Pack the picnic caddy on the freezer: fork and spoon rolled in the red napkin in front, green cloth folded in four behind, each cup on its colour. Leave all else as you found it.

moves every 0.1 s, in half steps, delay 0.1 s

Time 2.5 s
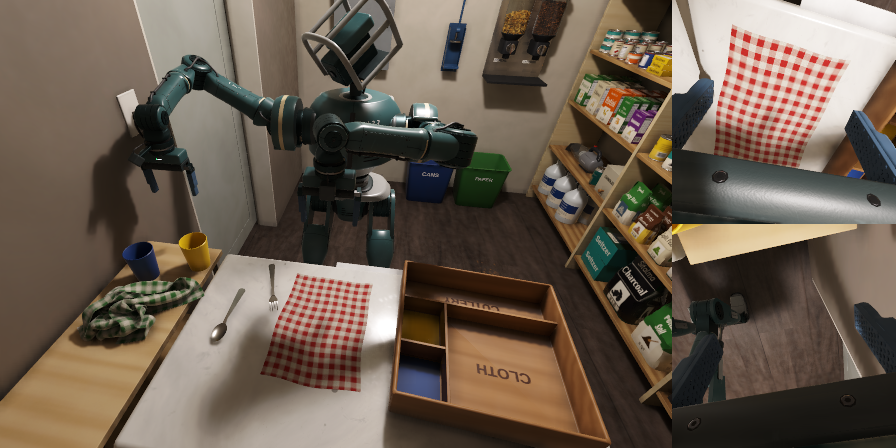C538 R387632456500600500401500512110e392570530 L499620408500600499599500488110e570582428

hold
B505503499
B516510496
B528517492
B535521490
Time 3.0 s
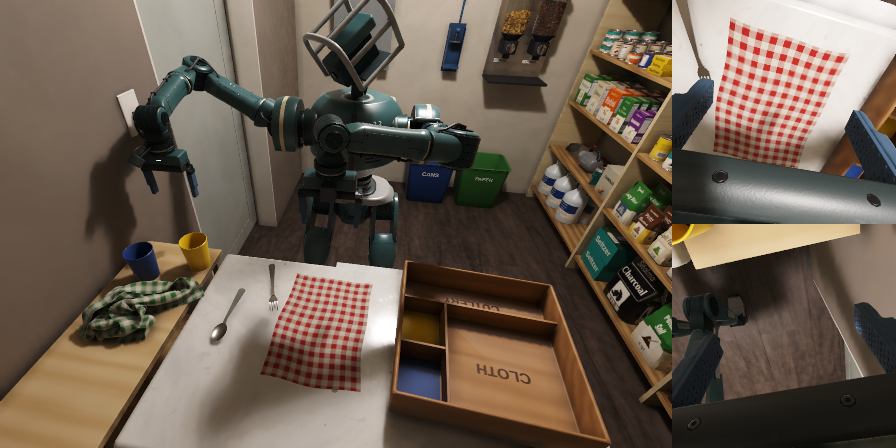C538 R389632452500600499401500513110e393570528 L500620404500600499599500487110e571582425

B534520490
B524515493
hold
hold
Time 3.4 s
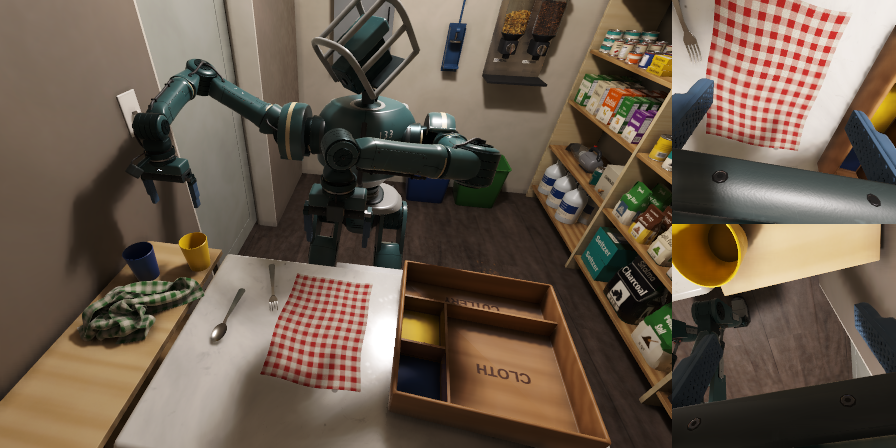C538 R393632441499600500401499515110e400570516 L504621390500600500599500485110e575582409

hold
hold
hold
hold
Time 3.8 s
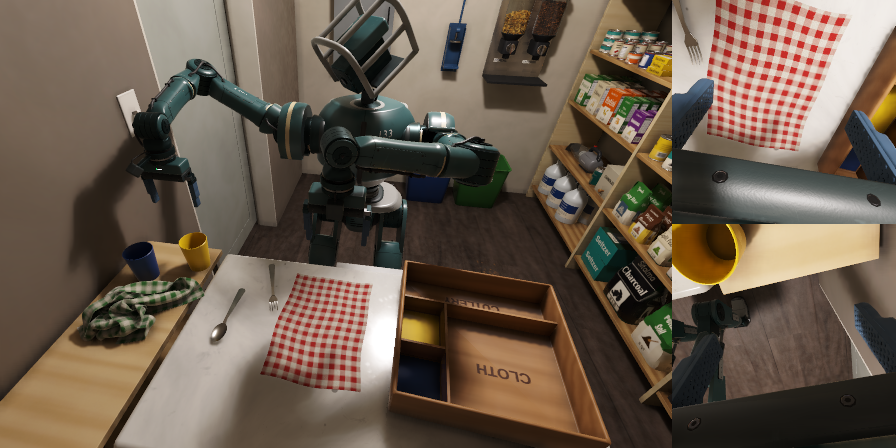C538 R393632442499600500401500515110e400570517 L504620391500600499599500485110e575582409

hold
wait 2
R500496500 L500496500
R500482500e500482500 L500482500e500482500
R500466500e500464500 L500466500e500466500
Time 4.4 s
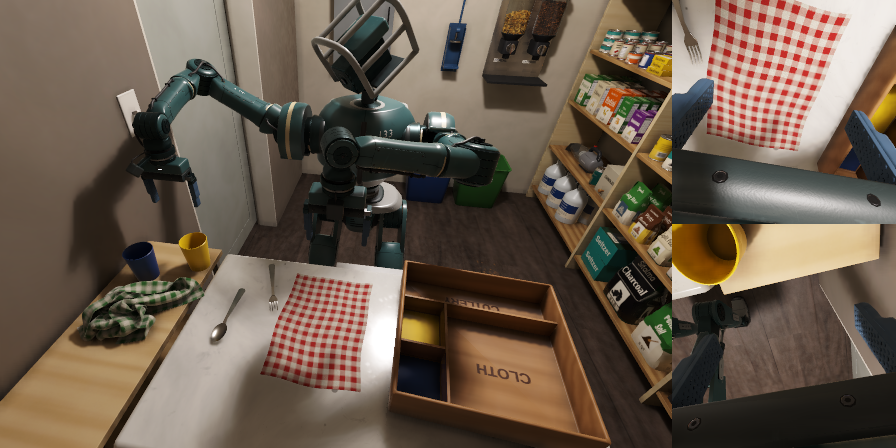C538 R393632442500600500401500515110e400570516 L504620391500600499599500485110e575582409

R500454500e500456500 L500454500e500456500
R500448500e500456500 L500448500e498454502
R500452500e500458500 L500452500e498454502
R500460500e500460500 L500460500e500460500
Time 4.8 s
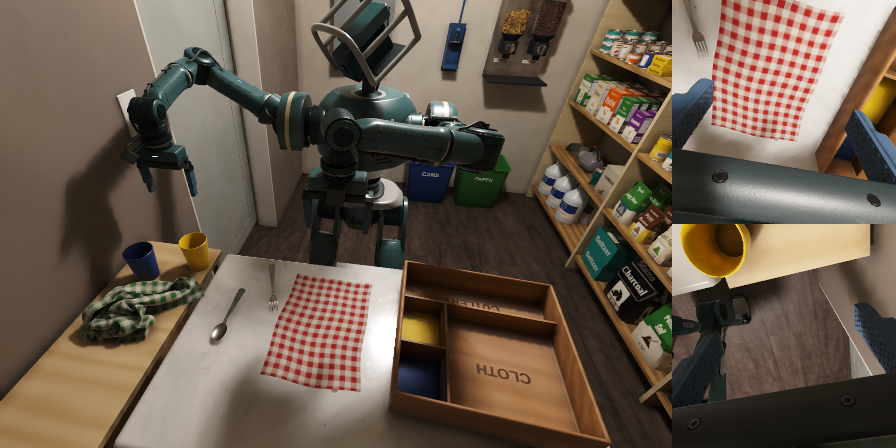C538 R393621442500600500401500515110e400558517 L504609391500600499599500485110e574570409

R500462500e500460500 L500460500e500460500
R500462500e500460500 L500460500e500460500
R500468500e500462500 L500468500e502464500
R500480500e498470500 L500480500e502474498
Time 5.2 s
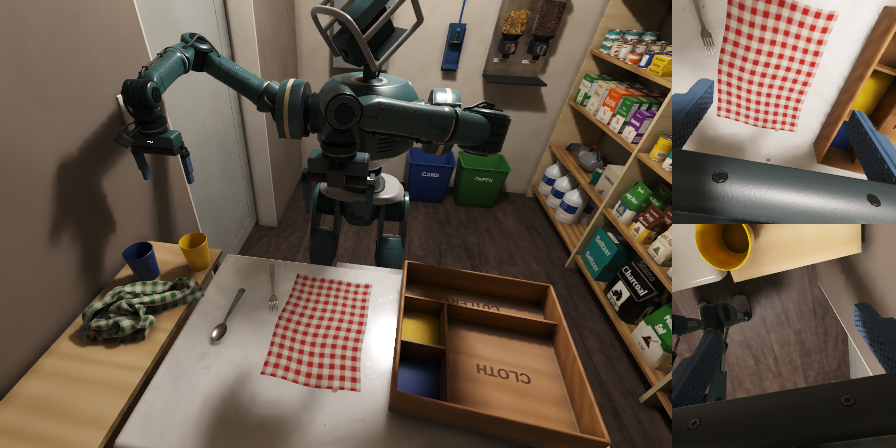C538 R393613442500600500401500515110e400552517 L504601391500600499599500485110e574564409

L500494500
hold
hold
hold
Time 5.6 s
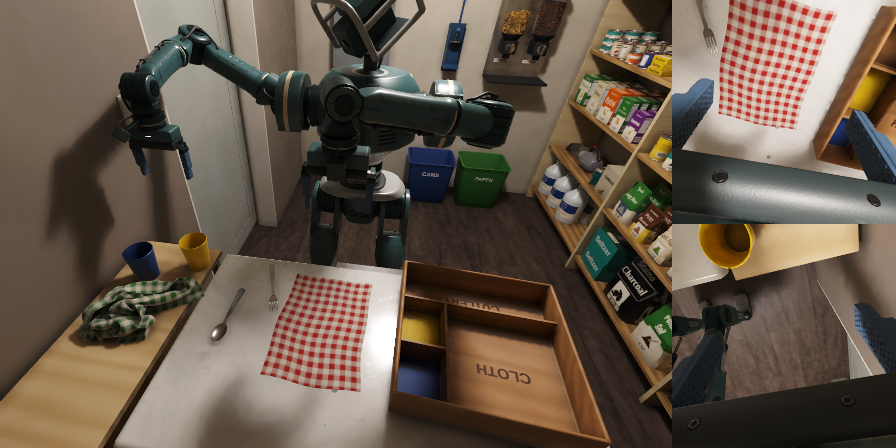C538 R393611442500600500401500515110e400548516 L504599391500600499599500485110e575561409

hold
hold
R502500498
R504500491496500501500
R507500486494498499500e502496498
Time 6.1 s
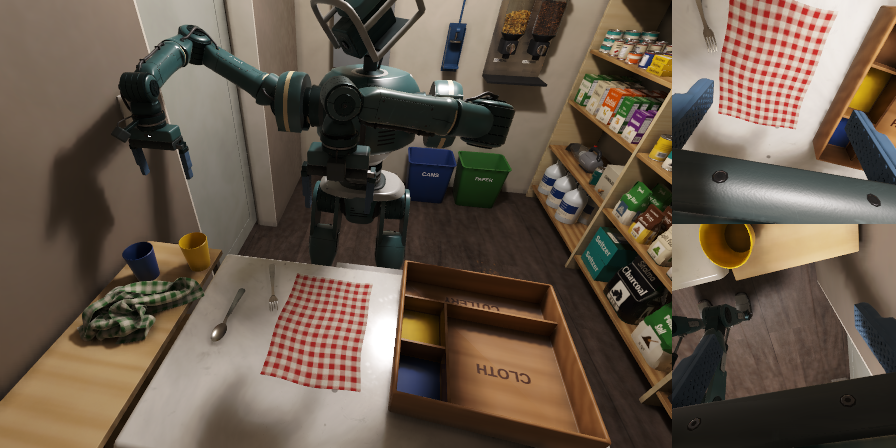C538 R393610442499600500401500515110e400548516 L504599391500600499599500485110e575560409

R512500479492496500500e503492495
R515502473490496500500e501494494
R520502465486498501500e501494494
R523500461484496499500e501494494
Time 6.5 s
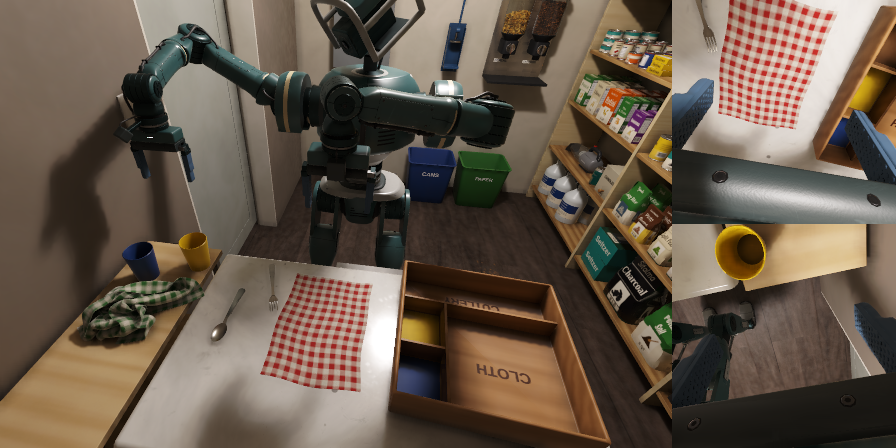C538 R396611436500600492401501513110e400547515 L504598391500600499599500485110e575560409

R526500458482494500500e502494491
R531500451478492500500e502492491
R534498446475490499500e502494489
R534496444473488499500e500496490
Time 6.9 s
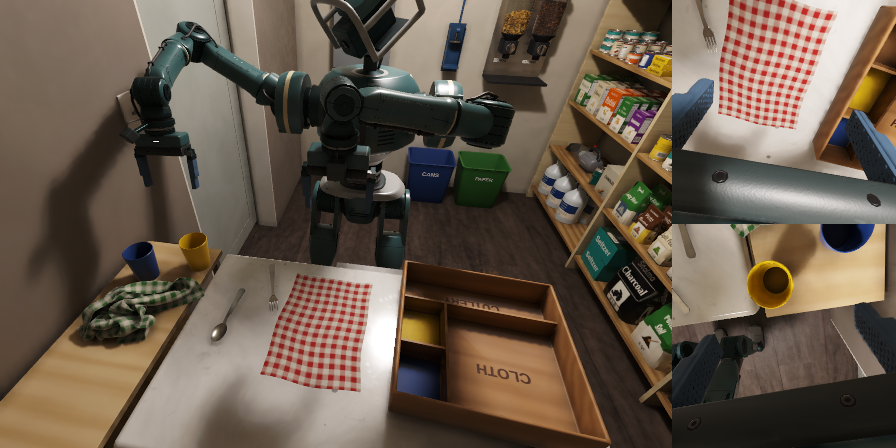C538 R402611428500598479400502508110e401545513 L504599391500600499599500485110e575560409

R531496441470486502500e498500490
R528492437465482507500e496502493
R521488434462476512500e495508497
R511480433455468519500e492516502
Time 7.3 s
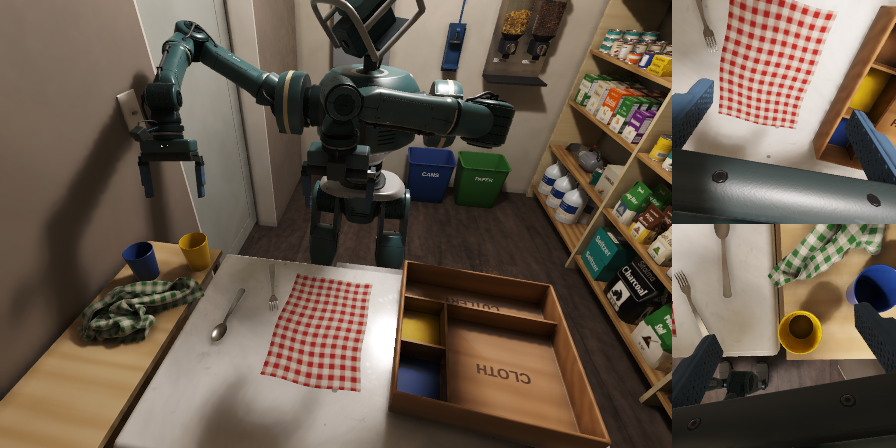C538 R409610414501591458400500497110e401545511 L504598391500600499599500485110e575560409

R501472434453462528500
R494466442452458536500
R492466451454458544500
R494462458455460548500e488534513
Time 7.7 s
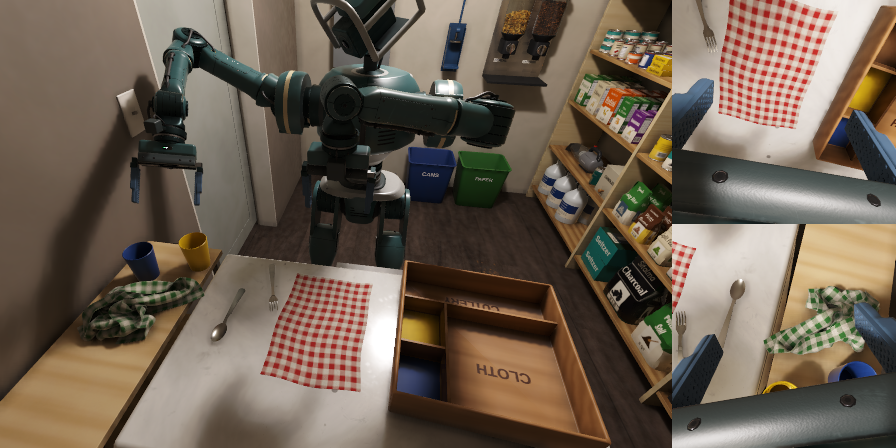C538 R409604400501571430407474473110e398550511 L504598391500600499599500485110e575560409

R501462463457460551500e484544511
R508462468458458555500e485546507
R517464472459458557500e487544505
R530464478457456560500e488544502
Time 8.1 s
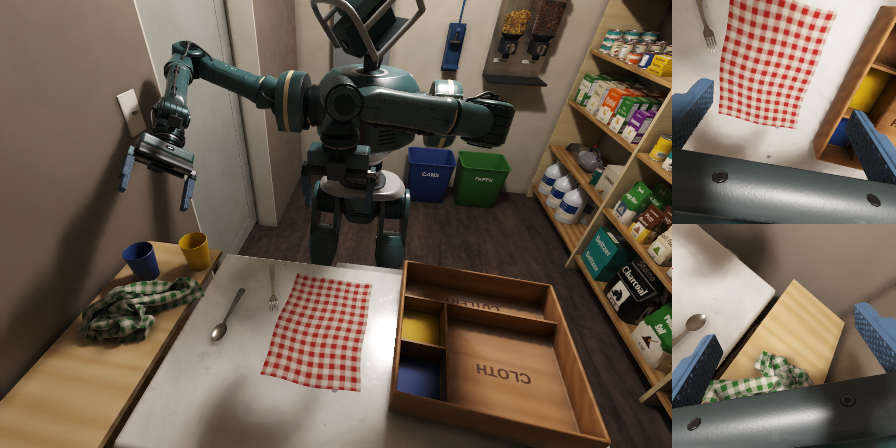C538 R409596392503545411438431463110e395558514 L504599391500600499599500485110e575560409

R545466483458456564500
R557470489456456566500
R569476496454454566500
R580484504454452566500
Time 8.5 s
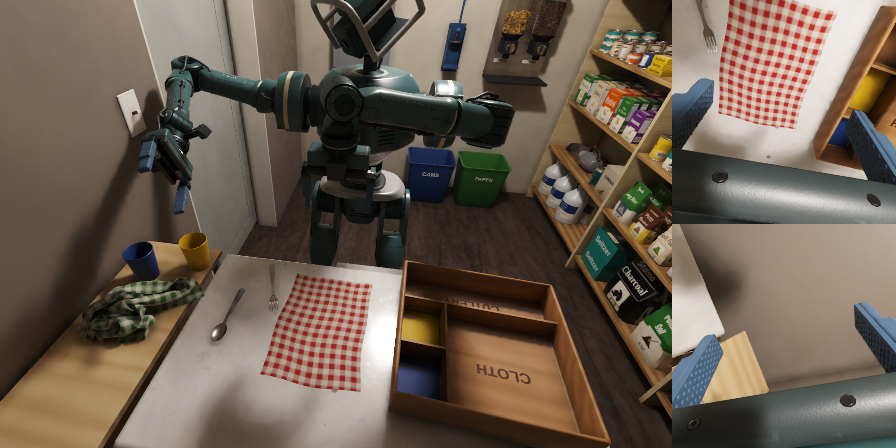C538 R419589388520519404490403478110e392568513 L504599391500600499599500485110e575560409

R590492512452452567500
R596502519451452569500
R597510527451450569500
R597524535450448567500
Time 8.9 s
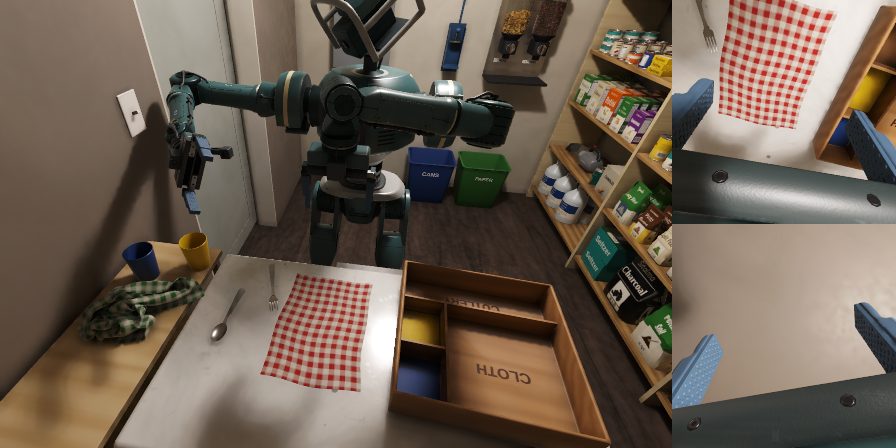C538 R441587391553503415547416526110e390580508 L504599391500600499599500485110e575560409

R597534544448448568500
R593544546448448568500e498534470 Le500502500
R586554550448448566500e499526465
R582566555443442571500e500526461
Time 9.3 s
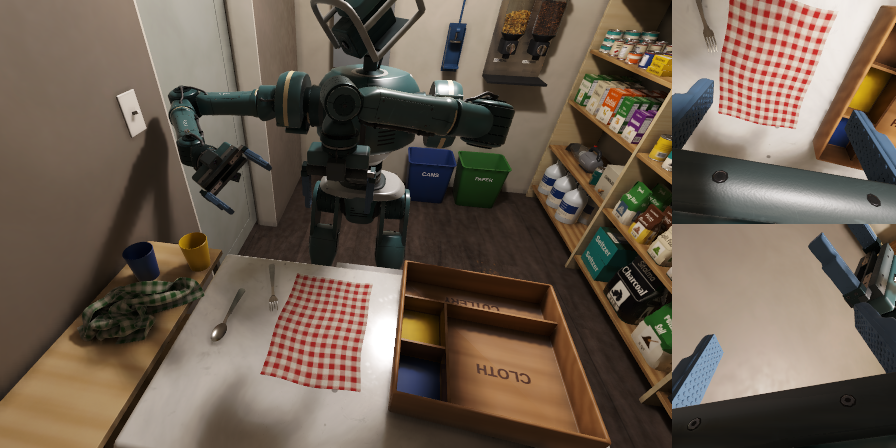C538 R461595400578509438560463571110e390587502 L504599391500600499599500485110e575561409

R568574552448442568500e500522461
R550578547451444563500
R537580543451446561500
R524580536453446559500e505514462
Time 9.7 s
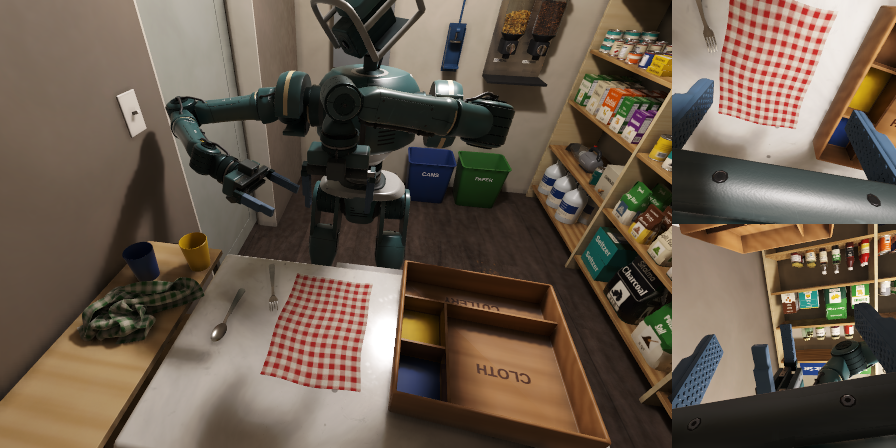C538 R476612411588534468525522594110e391593493 L504598391500600499599500485110e575561409

R510578529457446558500e506506458
R498576521461448557500
R488570513462450555500
R481562506464452552500
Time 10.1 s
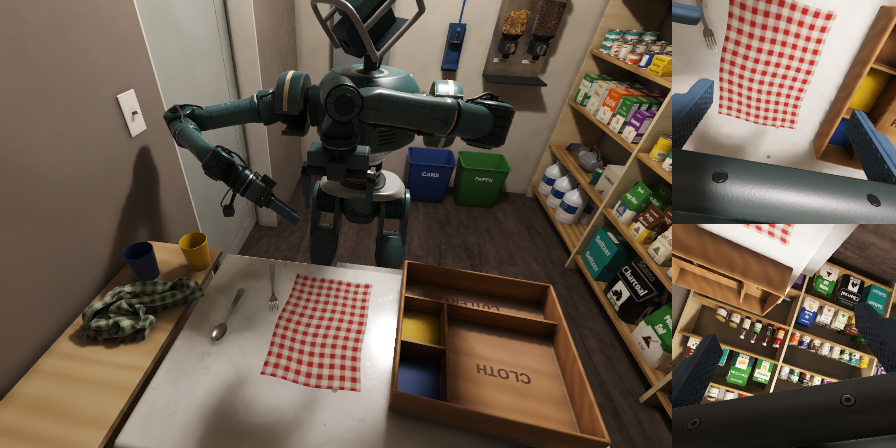C538 R478627416578561484478550584110e392594486 L504599391500600499599500485110e575561409

R473556499466456552500e509500465
R469548490470458551500e507490464
R466538484473460548500
R463530481475462546500
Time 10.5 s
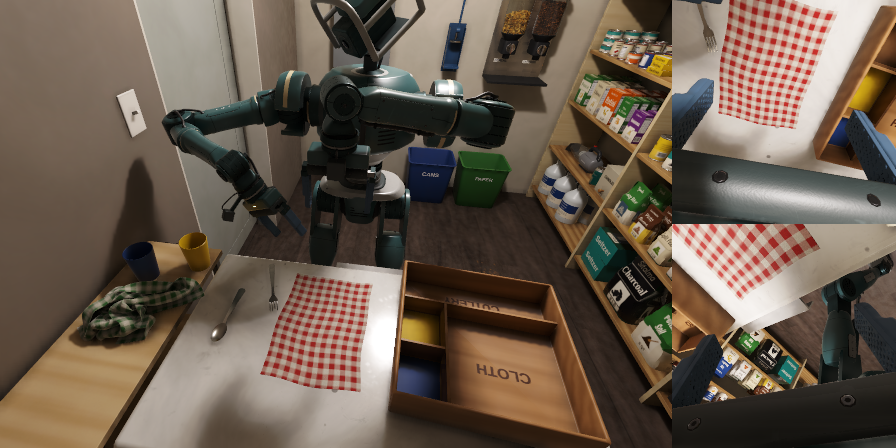C538 R473640416553584489432550554110e394594478 L504598391500600499599500485110e575561409

R463522477476466544500
R465516477479470539500
R467510476481474537500
R469504476484478534500e508490478
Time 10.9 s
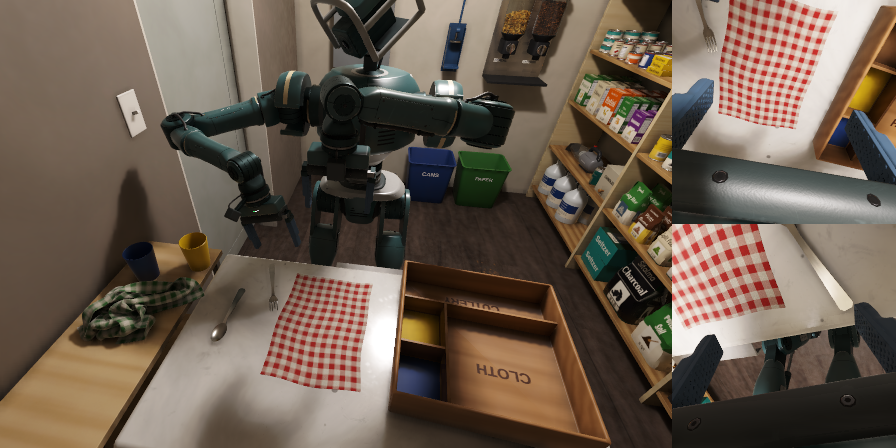C538 R465645411526595483408530524110e396594472 L504599391500600499599500485110e575561409

R473500477486480531500e508488478
R475498478487482527500
R480496482490486522500
R482494483492488520500
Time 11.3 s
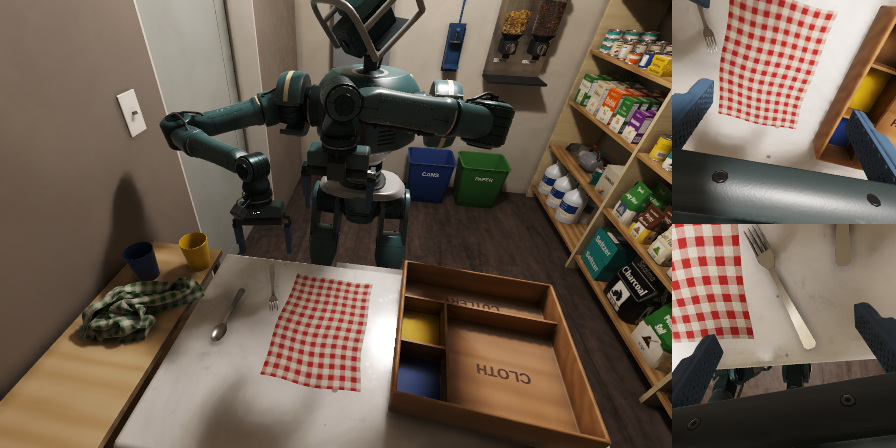C538 R458645406504596474400506505110e398592467 L504599391500600499599500485110e575561409

R487496486493490516500
R492496491496494511500
R495498495497498507500
hold
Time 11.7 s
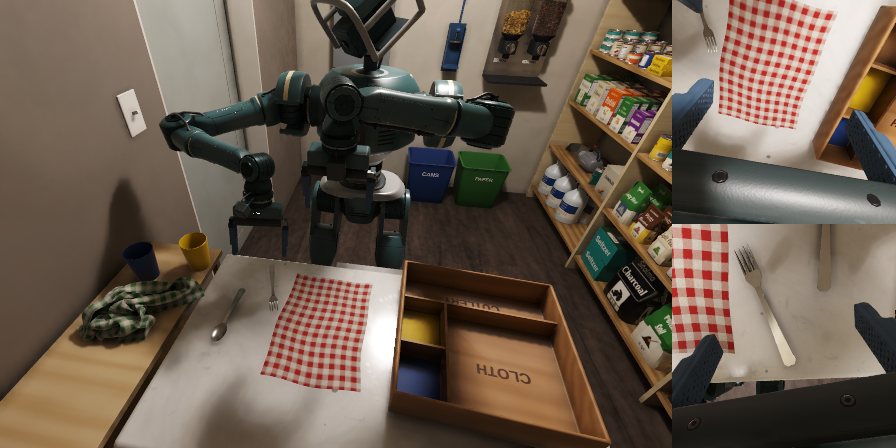C538 R455644403496595470400496499110e398592466 L504599391500600499599500485110e575561409

R500500500
hold
hold
R505520497508494498460 L522510496500480500500
R513540495518490498460 L545520491500460500500
